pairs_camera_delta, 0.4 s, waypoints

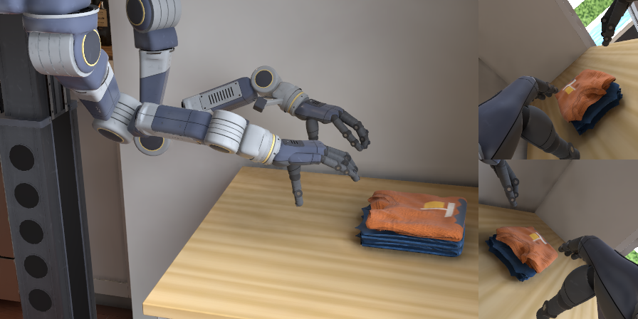R 170 53 1405, 48 80 36, 87 -48 -8, 96, tips 15 -13 123, 21 106 124, 4 107 125, -13 107 122, -28 105 102. L 222 -16 1585, 40 91 7, -73 27 63, 96, tips 15 12 123, 21 -104 125, 4 -106 125, -12 -107 122, -28 -105 102. Base. Camera 707, -1 -93 -36

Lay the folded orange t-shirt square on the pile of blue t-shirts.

done
